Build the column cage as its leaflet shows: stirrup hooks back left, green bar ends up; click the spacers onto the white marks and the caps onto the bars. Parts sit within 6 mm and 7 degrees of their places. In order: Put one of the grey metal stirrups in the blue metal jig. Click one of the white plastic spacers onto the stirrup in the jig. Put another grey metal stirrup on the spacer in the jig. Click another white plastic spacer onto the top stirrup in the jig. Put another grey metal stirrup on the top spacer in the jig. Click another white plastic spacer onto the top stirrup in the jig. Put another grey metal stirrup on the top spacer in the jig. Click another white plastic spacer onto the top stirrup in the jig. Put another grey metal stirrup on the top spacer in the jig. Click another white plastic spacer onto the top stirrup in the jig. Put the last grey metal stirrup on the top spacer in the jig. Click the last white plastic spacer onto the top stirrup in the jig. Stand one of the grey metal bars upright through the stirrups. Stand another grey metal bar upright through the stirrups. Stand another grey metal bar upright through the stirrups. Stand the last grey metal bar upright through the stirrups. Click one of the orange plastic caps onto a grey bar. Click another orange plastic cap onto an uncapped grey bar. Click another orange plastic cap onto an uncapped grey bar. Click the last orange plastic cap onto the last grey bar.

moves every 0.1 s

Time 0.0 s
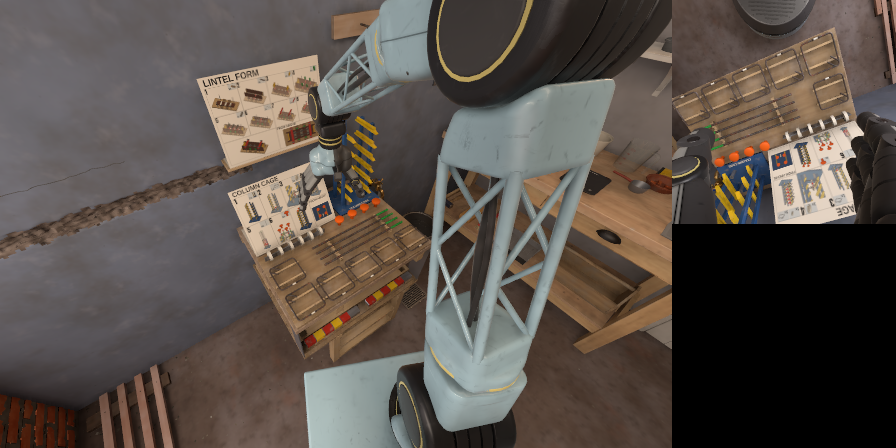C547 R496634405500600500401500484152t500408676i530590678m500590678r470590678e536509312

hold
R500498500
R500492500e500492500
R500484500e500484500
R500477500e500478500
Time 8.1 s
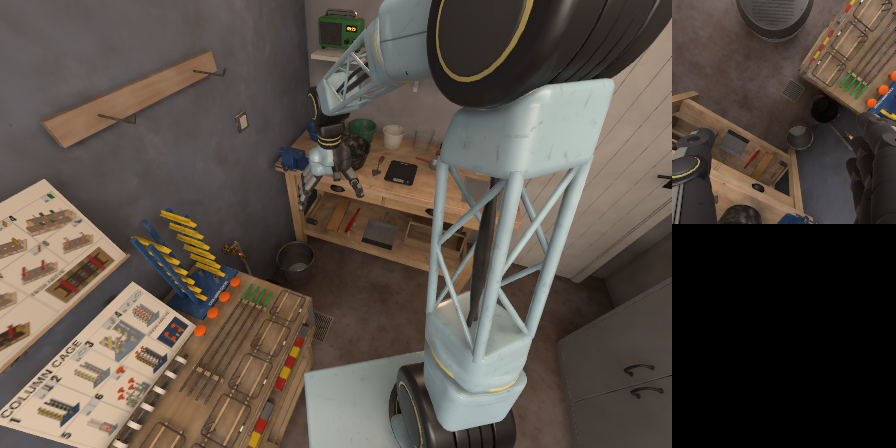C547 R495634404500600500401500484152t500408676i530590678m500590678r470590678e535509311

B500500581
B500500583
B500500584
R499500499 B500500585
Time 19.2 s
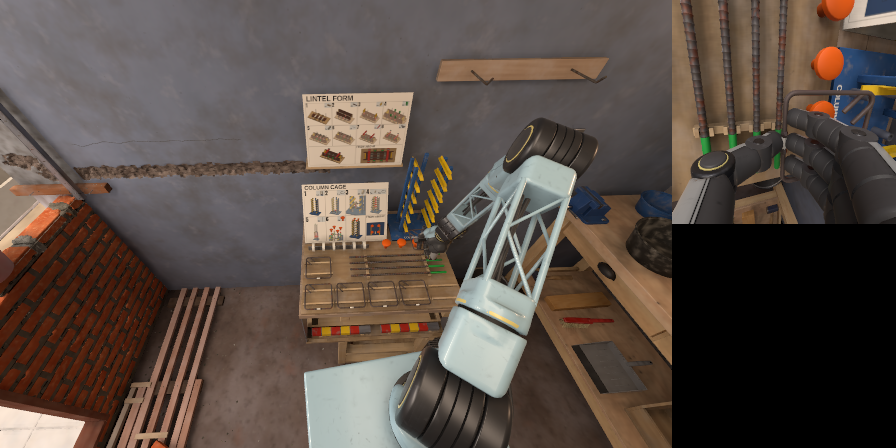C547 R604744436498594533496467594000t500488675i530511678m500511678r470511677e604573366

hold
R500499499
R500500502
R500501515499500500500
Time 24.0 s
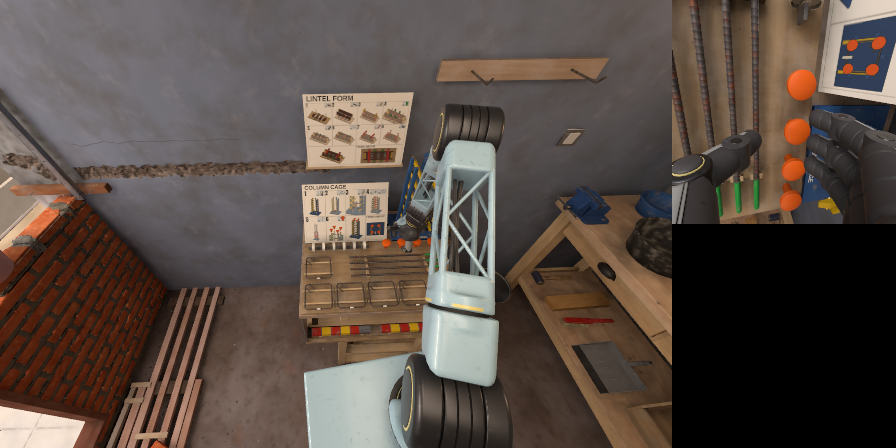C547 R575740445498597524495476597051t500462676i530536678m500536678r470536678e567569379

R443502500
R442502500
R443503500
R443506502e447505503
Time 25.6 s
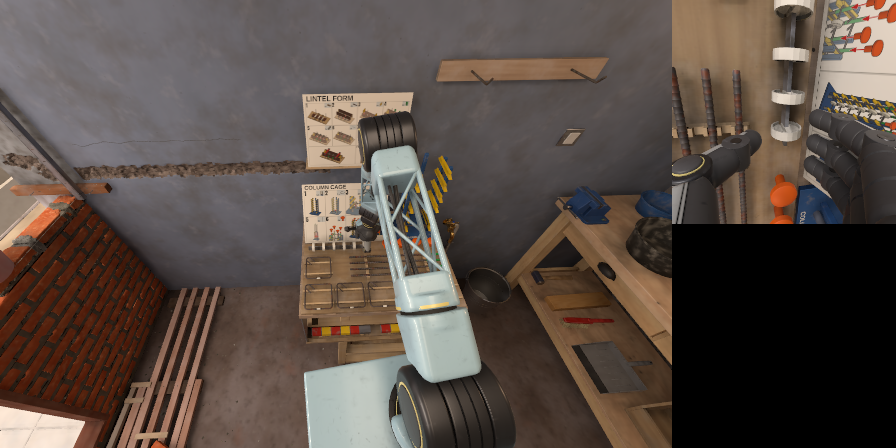C547 R534747450499597522495478597051t500462676i530536678m500536678r470536678e526576382

hold
hold
hold
R501510503
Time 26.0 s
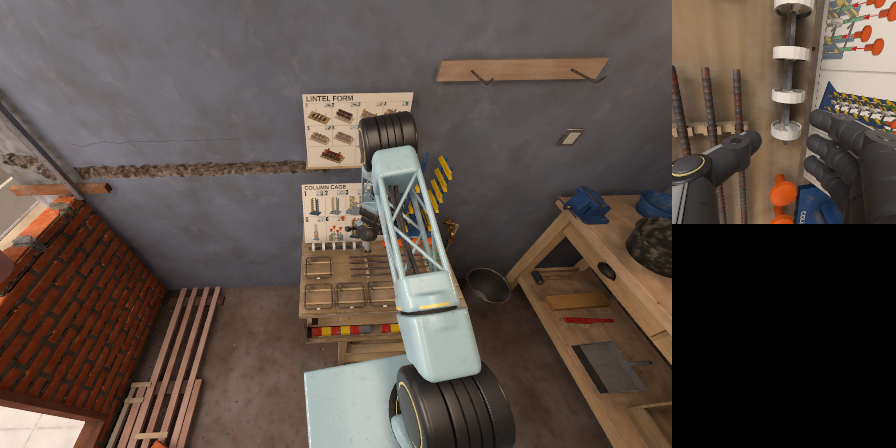C547 R534747450499597522495478597051t500462676i530536678m500536678r470536678e527576383

R502521506501500499500
R503526506
R501520506
R501511502
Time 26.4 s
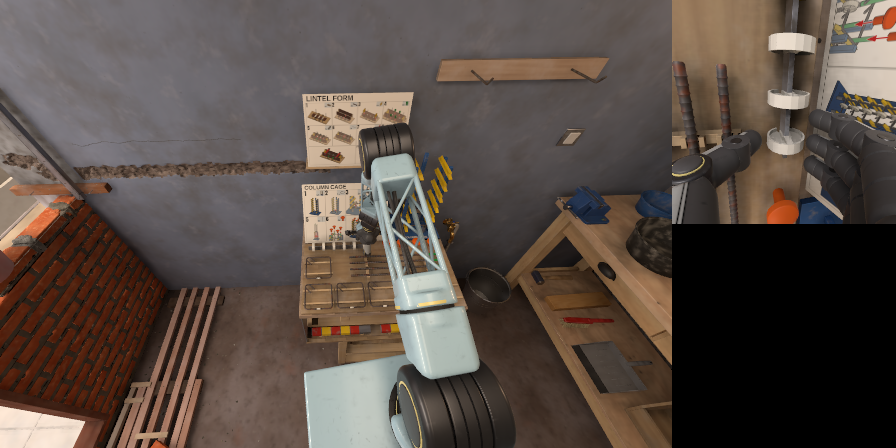C547 R535756452500597523495477597051t500462676i530536678m500536678r470536678e527584386

hold
R500501499t500499500
Rt500501500i500498500m500499500r500499500
Rt500505500i500494499m500495500r500495500
Rt500508500i500491499m500492500r500492500
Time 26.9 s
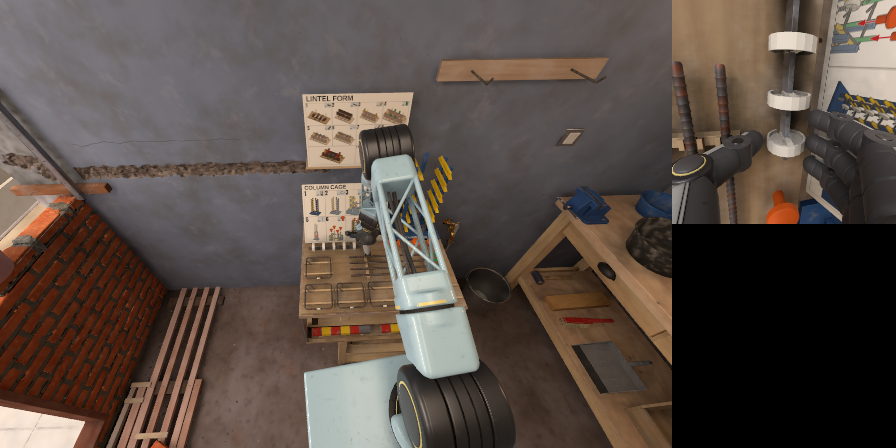C547 R535756452500597523495477597045t500465676i530533678m500534678r470534678e528585386

Rt500504500i500495500m500490500r500490500
Rt500504500i500496500m500501500r500496500
Rt500499500i500496500r500496500
Rt500503499i500499500m500498499r500501500
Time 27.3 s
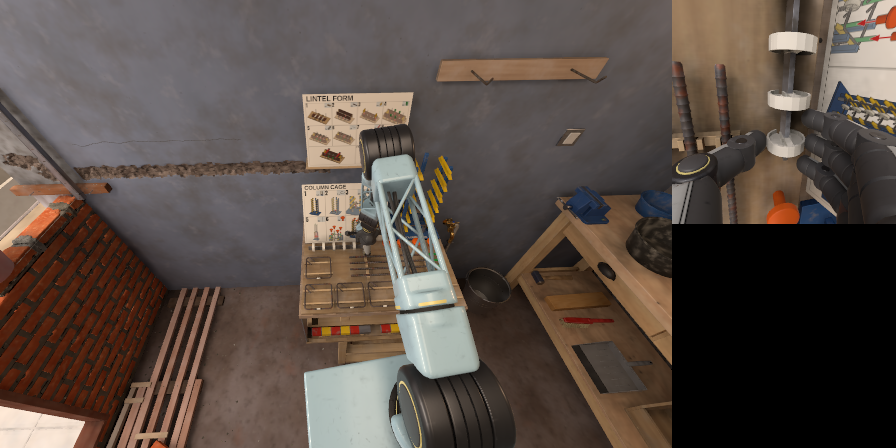C547 R535756452500597523495477597042t500468676i530527678m500534678r470527678e528585386

Rt500505499i500499500m500494499r500499500
Rt500509498i500498499m500493499r500498499
hold
Rt500508498m500492499r500497499
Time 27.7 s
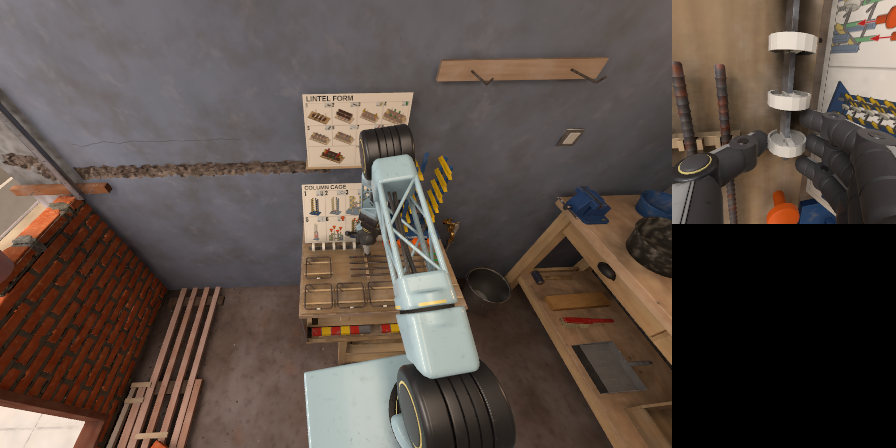C547 R535756452500597523495477597039t500471675i530525677m500533678r470525677e528585386

Ri500498500
Rm500491498
Rm500490498r500499500
hold
R499500501
hold
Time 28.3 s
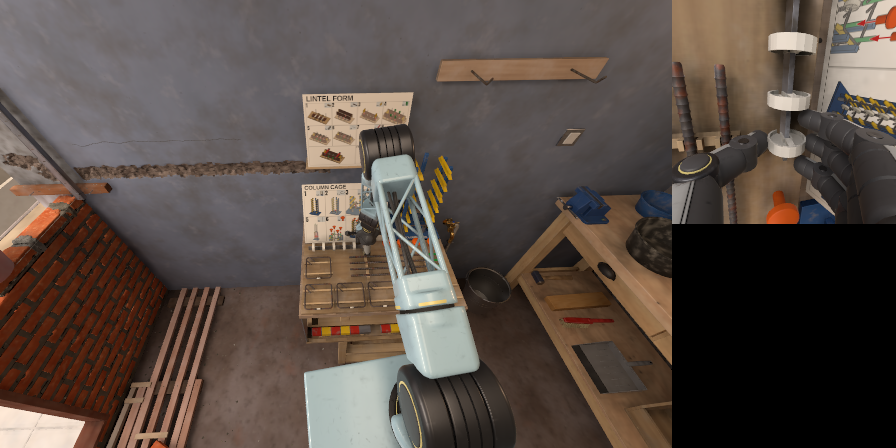C547 R535756452500597523495477597039t500471675i530524677m500533679r470524677e528585386

hold
hold
R499488500
R499477500
R501467500
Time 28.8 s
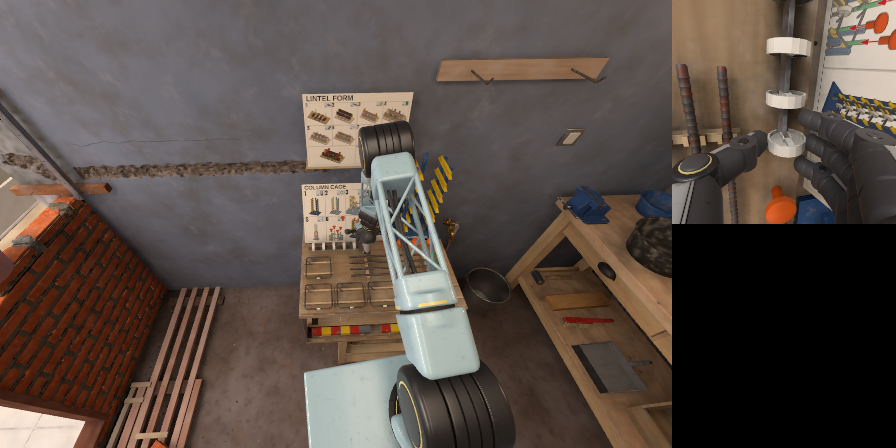C547 R534753452500597523495477597039t500471675i530524677m500533679r470524677e527581384

R505466499
R515473496500500501500
R527483491
R542491487
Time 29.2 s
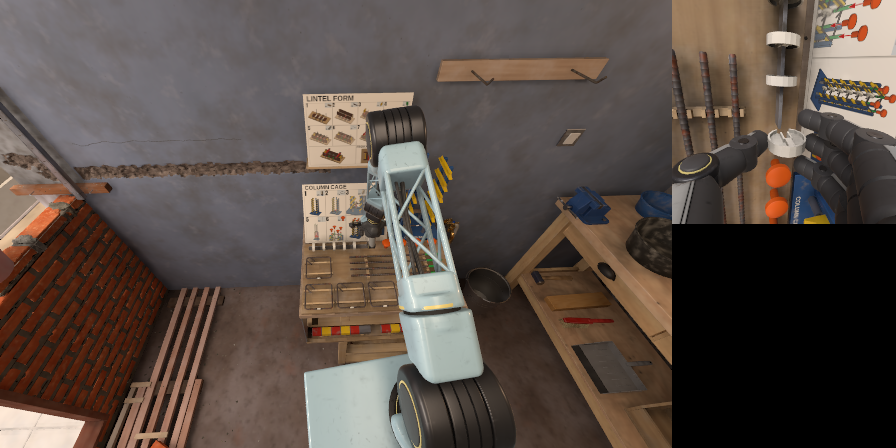C547 R540741451499597524495476597039t500471675i530524677m500533679r470524677e532571381

R550493486499500501500
R554495486
R556495489499500500500
R556496493500500499500
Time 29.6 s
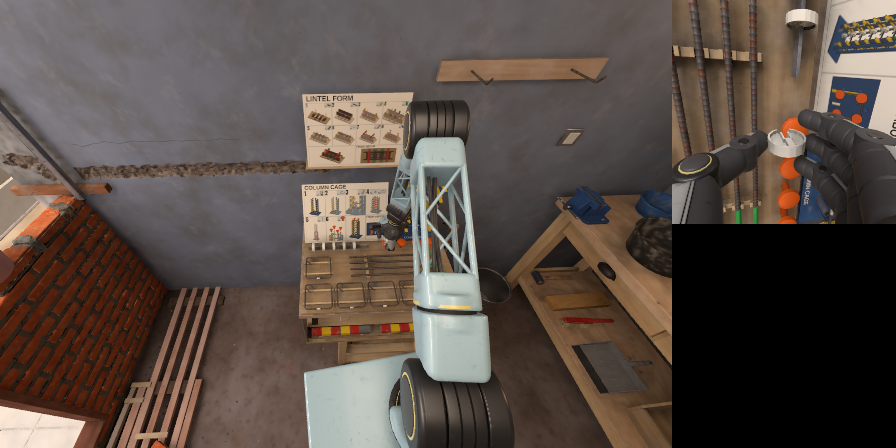C547 R561739445498597523495477597039t500471675i530524677m500533679r470524677e551567380

R557497496500500498500
R558498500501500498500
R558499504503500499500
R556499507504500500500
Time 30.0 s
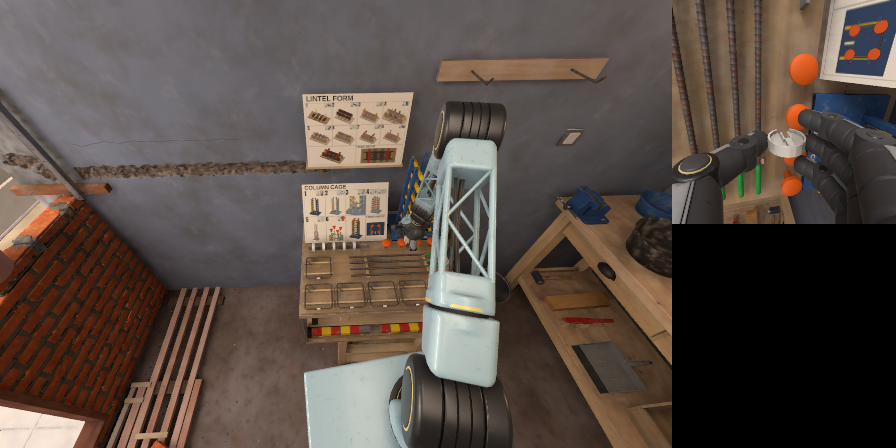C547 R585738445500597525494475597039t500471675i530524677m500533679r470524677e569568377

R553499511504500501500
R540499522503500501500
R526500534
R510501546e486524516
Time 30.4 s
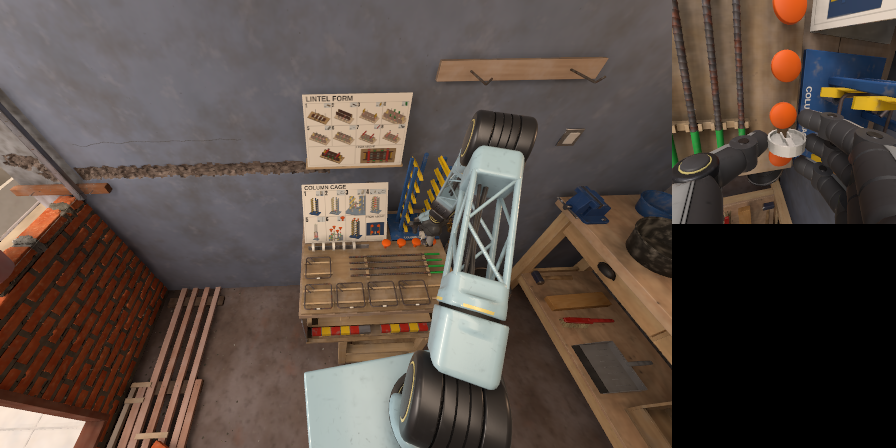C547 R602738454499596528495472596039t500471675i530524677m500533679r470524677e581573377

R501500552e476526519
R497500547e477526518
R497500537e483521513
R499500520e493513507
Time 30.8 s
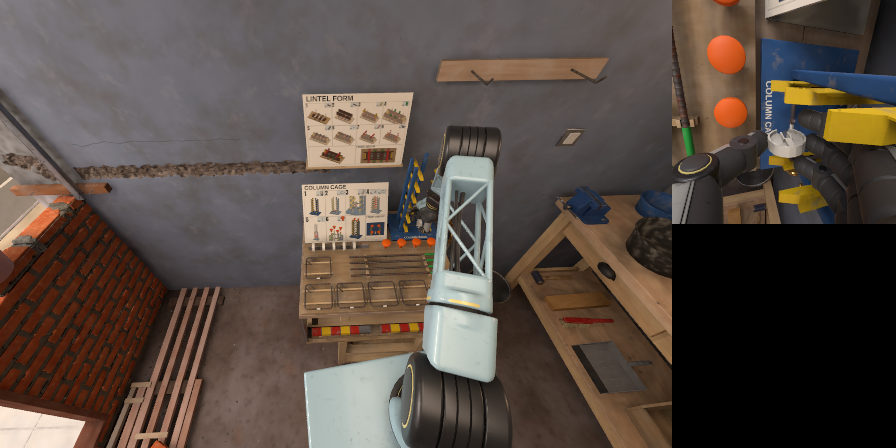C547 R603738472499596528495472596039t500471675i530524677m500533679r470524677e573584384

Re498504502
R499499500501500500500
hold
R499502500501500500500
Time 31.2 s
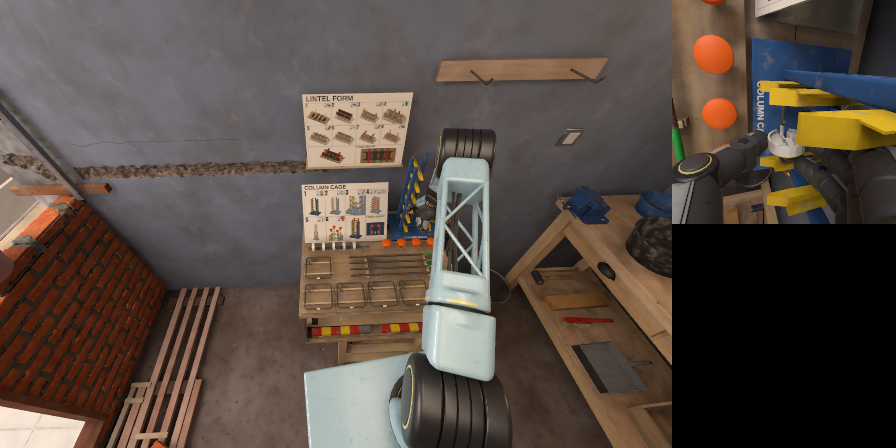C547 R602737475499596528495472596039t500471675i530524677m500533679r470524677e572585384

R501511502
R502519504501500501500
R502522504
R502518502501500500500t500505499m500492498
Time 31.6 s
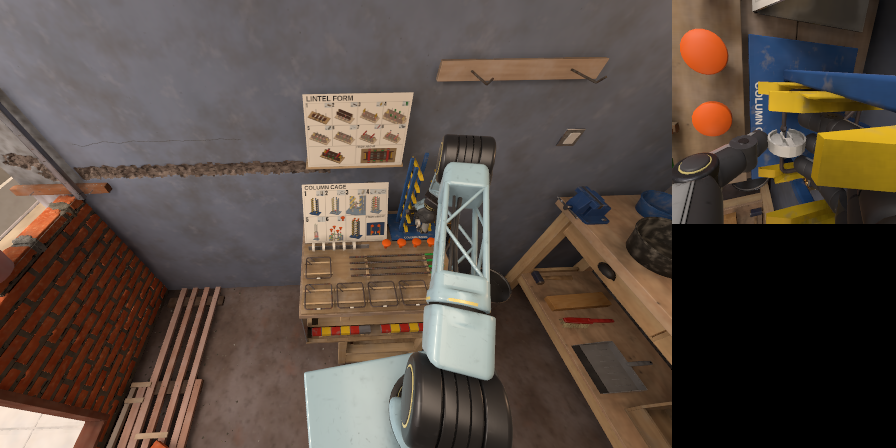C547 R603744476498596529495471596039t500471675i530524677m500533679r470524677e575590385

R500510500t500502500m500497500
Rt500499500m500501500
Ri500501500r500501500
Rt500499500i500502500m500501500r500502500
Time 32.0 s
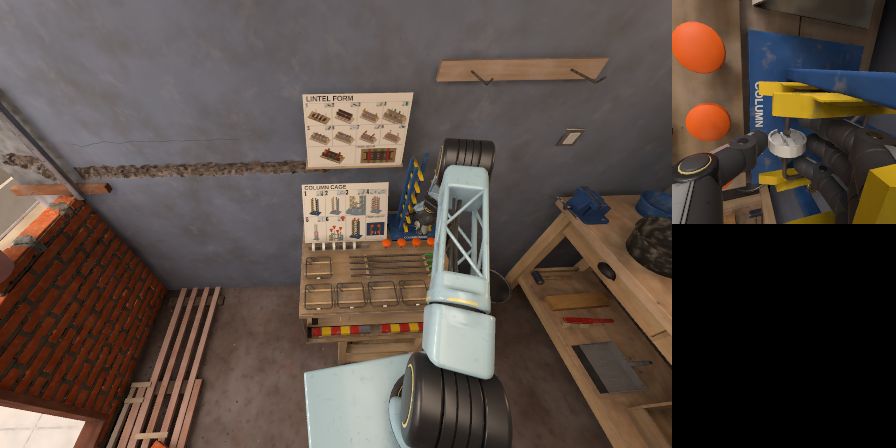C547 R603746476499595530495470595042t500470675i530524677m500535679r470524677e576592386

Rt500498500
Rt500496500i500504500m500503500r500504500
Rt500494500i500508500m500505499r500507500
Ri500508501m500503499r500508501
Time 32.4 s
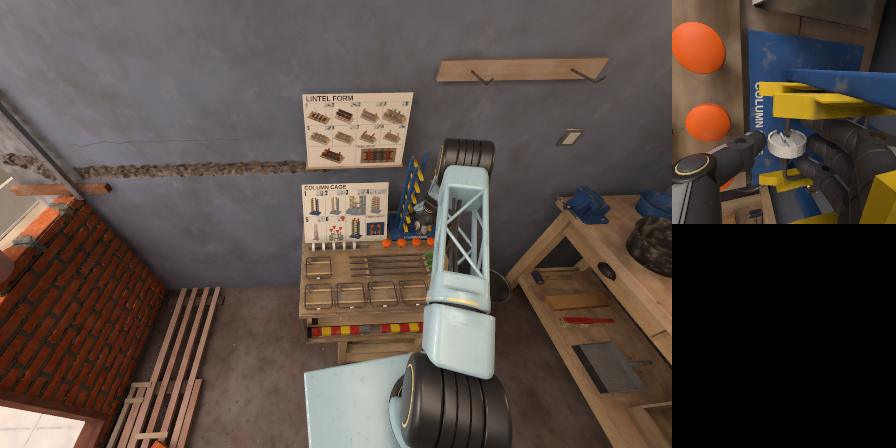C547 R603747476499595530495470595046t500468676i530527677m500536679r470527677e576592386

Rm500500499
Ri500503501m500498500r500504501
Rm500497500
Ri500501500m500497500
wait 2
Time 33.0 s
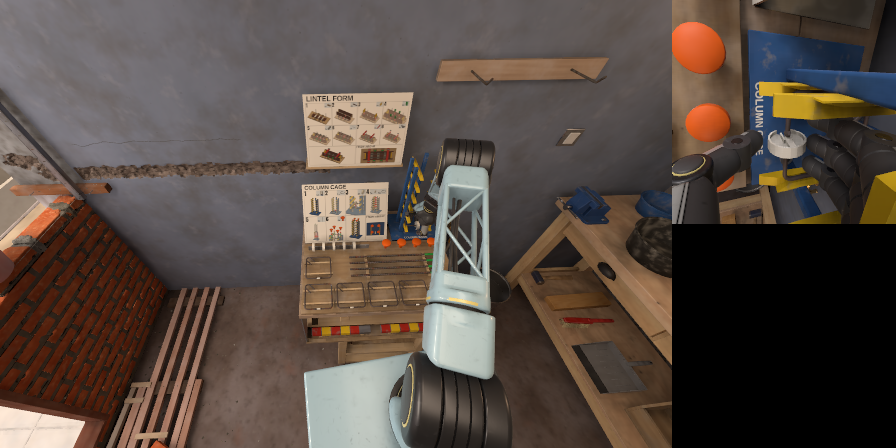C547 R603747476499595530495470595049t500464676i530534678m500536678r470534678e576592386

R500493499m500499500
R500486497501500500500t500501500i500498500m500498500r500499500
R499482496502500500500t500505500i500495500m500495500r500495500
R500483497502500500500t500508500i500491500m500492500r500492500
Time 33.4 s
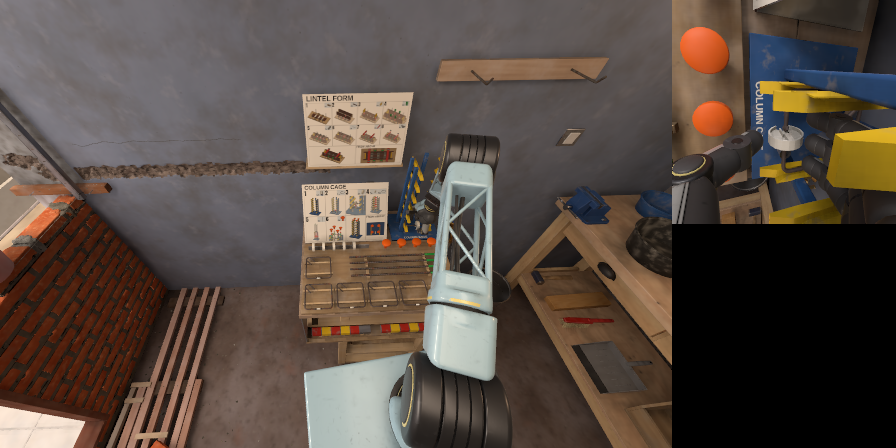C547 R603742475499595531495469595046t500465676i530532678m500534678r470533678e576588384

R500489498t500511500i500489500m500490500r500489500
R500493499t500511500i500489500m500489500r500488500
Rt500511500i500495500m500489500r500490500
Rt500504500i500495500m500495500r500495500
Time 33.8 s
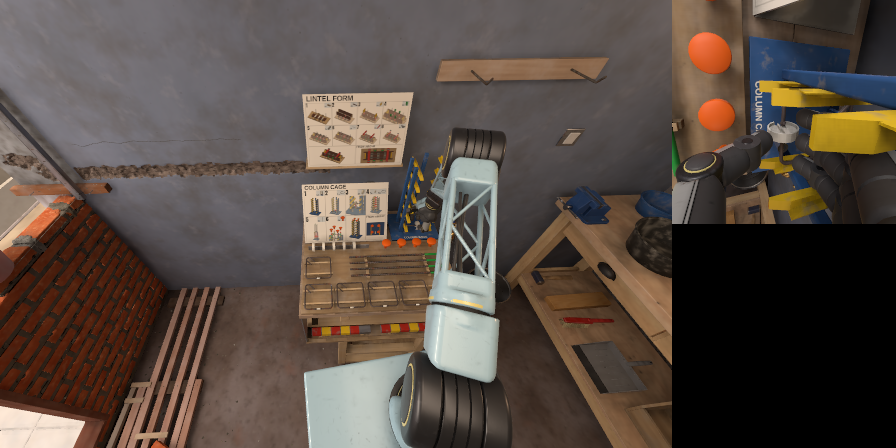C547 R602739474499595532495468595022t500476676i530521678m500522678r470520678e577584383

Rt500504500i500496500m500495500r500497500
Rt500502499i500497499m500499499
Rt500509497i500495498m500495498r500495498
Rt500502500i500499500m500499500r500499500
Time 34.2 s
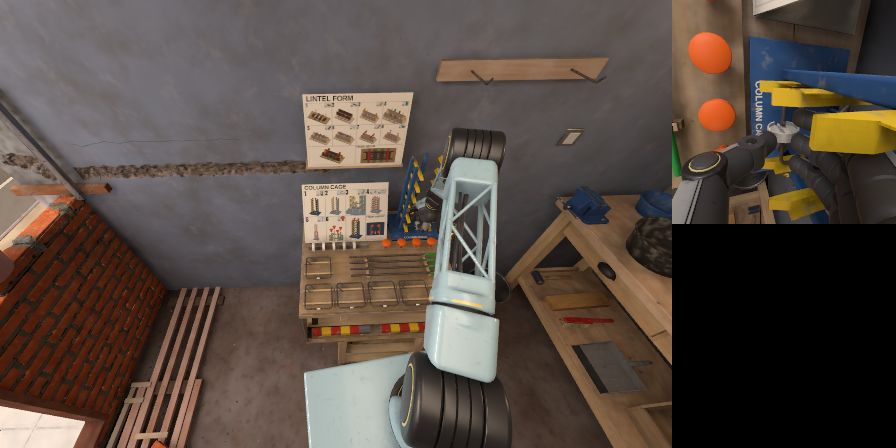C547 R602739474499595532495468595013t500481675i530517677m500517677r470517678e577584383

Rt500503499i500498500m500498500r500498499
Rt500497502i500501501m500501501r500501501
Rt500501500i500499500m500499500r500499500
Rt500506498i500497499m500497499r500497499
Rt500499501i500501501m500500501r500501501
R500502501i500501501m500501501r500502501
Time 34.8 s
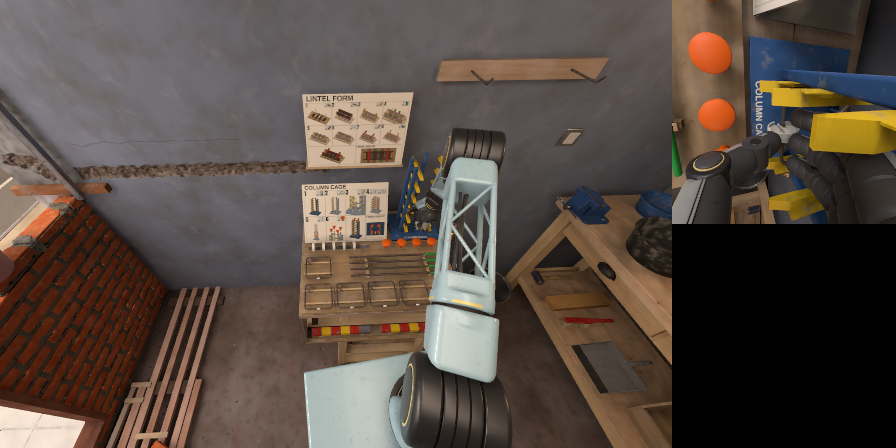C547 R602739474499595532495468595007t500485674i530515677m500515677r470514677e576584383

R500504501
R500505501i500501500m500501500r500501500
R500506500
R500510500
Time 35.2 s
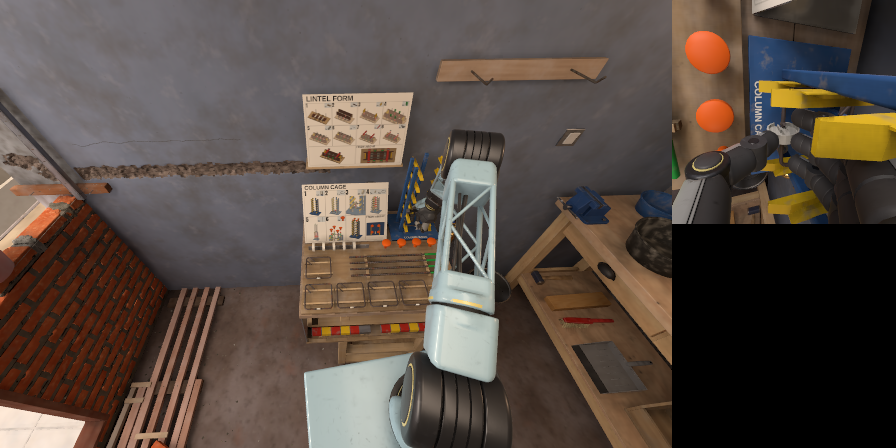C547 R603740475499595532495468595013t500482676i530517678m500519679r470517678e577586384

R500512500t500498500
R500515500m500496499
R500518501m500494499
R500519501t500496502m500493499
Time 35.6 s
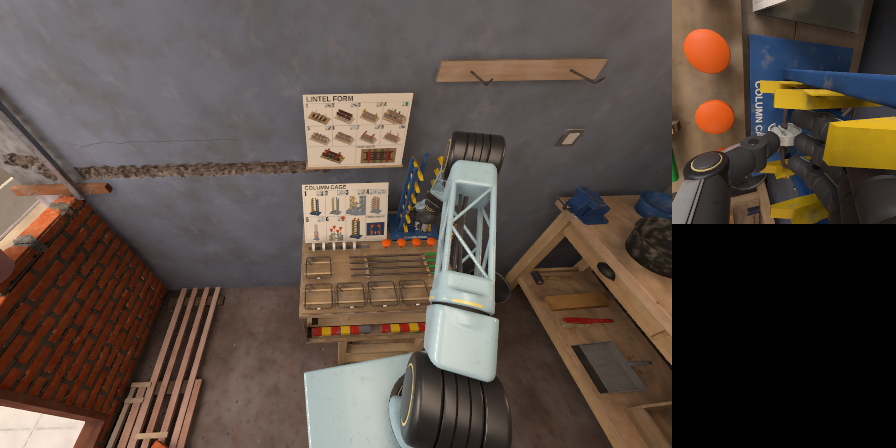C547 R603741476499594533495467594015t500484674i530517678m500522679r470517678e578587385

R500520501t500498502i500499500m500496499r500499500
Rt500501501i500497499m500495499r500497499
R500520502
R499520502
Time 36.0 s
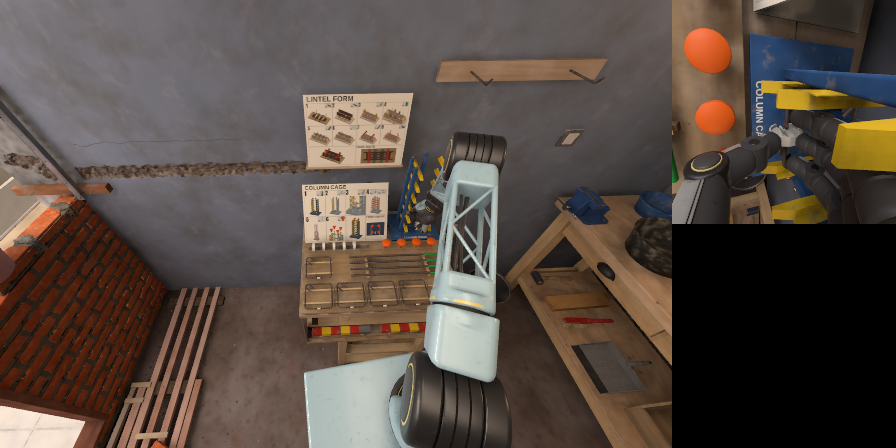C547 R603742476499594533495467594016t500485673i530515677m500524678r470515677e579587385

hold
hold
R499509502t500499501m500494499
R498498502m500498500e491498502
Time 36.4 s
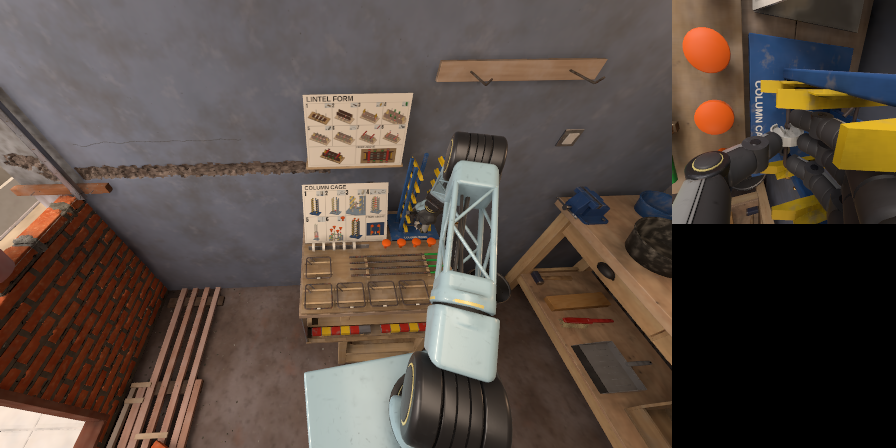C547 R603742475499594534495466594016t500486673i530514677m500525678r470514677e579587384

R498489502t500499500i500501500m500501500r500501500e490491500
R498482499t500495503i500501501m500499500r500501501e493486497
R500479486500500500500t500499501i500501500m500498499r500501500e499476491
R502483470t500501500i500499499m500497499r500500499
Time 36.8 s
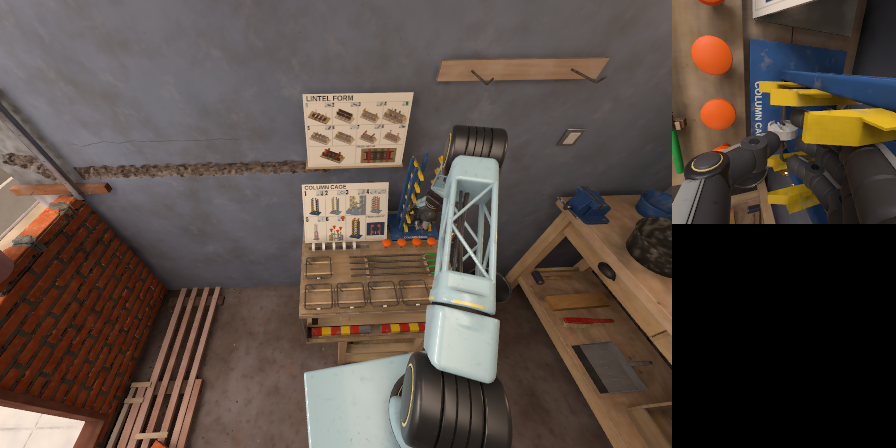C547 R602736473499595532495468595017t500483675i530515678m500524678r470515678e576581382

R504488456t500498501i500502500m500499500r500502500
R504494448m500497501
R502499444m500497501
R499502443t500498501m500496500
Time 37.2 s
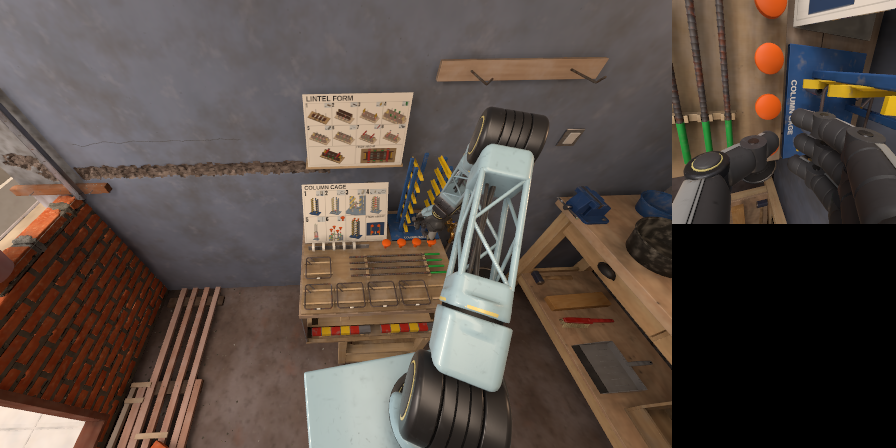C547 R603733453499594533495467594016t500482675i530516678m500521678r470516678e586568372

R493504444499500499500m500496500
R489506445
R486507445
R485508445500500500500
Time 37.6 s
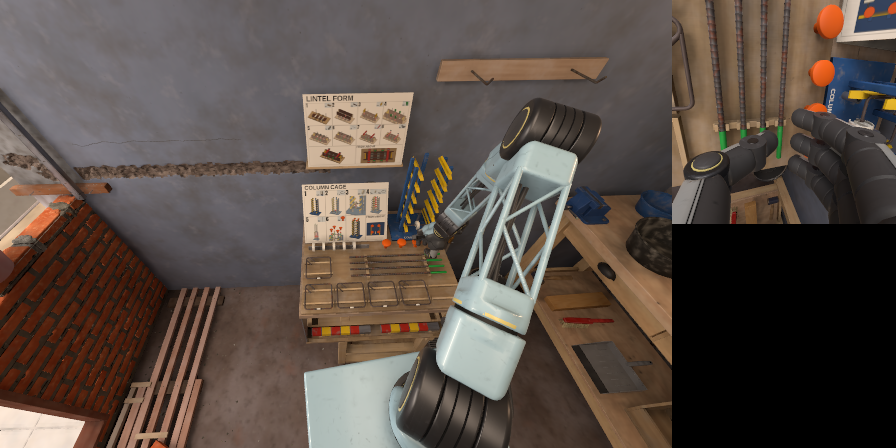C547 R600735429500595532494468594013t500481676i530517678m500517678r470517678e598562363

R485508446
R483509446
R483509446e534506479
R483508446500500501500e536509478
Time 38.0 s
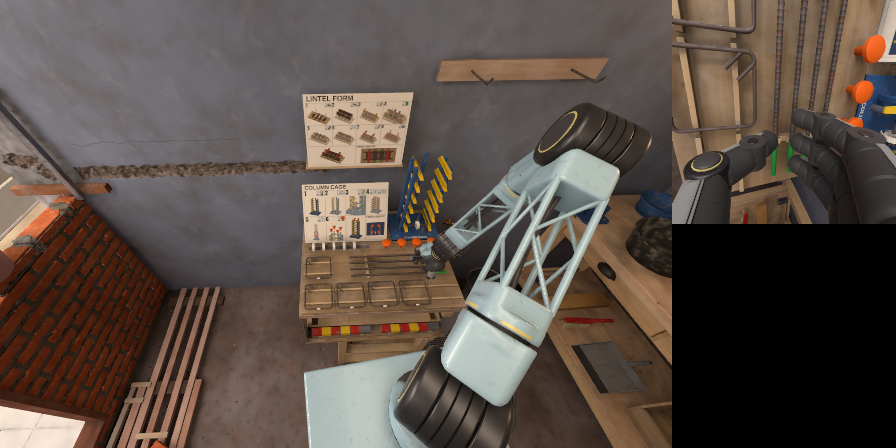C547 R593738407501594533494467594013t500481676i530517678m500517678r470517678e611562354

R484508446501500501500e536512478
R484510446501500502500
R486515448
R489520451501500501500
